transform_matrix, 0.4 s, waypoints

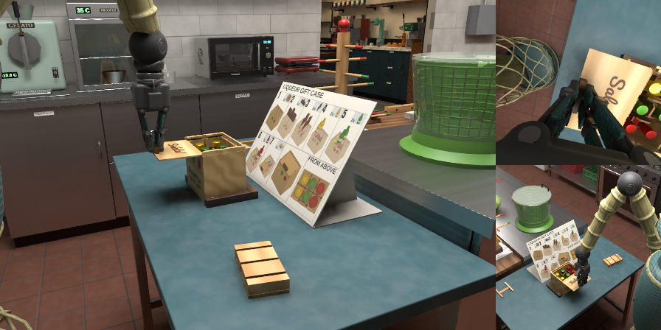R 520 -113 156, -3 3 -100, 86 -51 -4, 11. Base. Camera -126 -859 417, 77 55 -32, 57 -82 -2
matrix: 0.509 0.860 -0.030 0.520 0.861 -0.508 0.028 -0.113 0.009 -0.040 -0.999 0.156; gripper: 0.011
base: 0.000 0.000 0.000

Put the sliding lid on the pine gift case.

matrix: 0.514 0.858 -0.005 0.561 0.858 -0.514 0.013 -0.138 0.008 -0.011 -1.000 0.154; gripper: 0.000
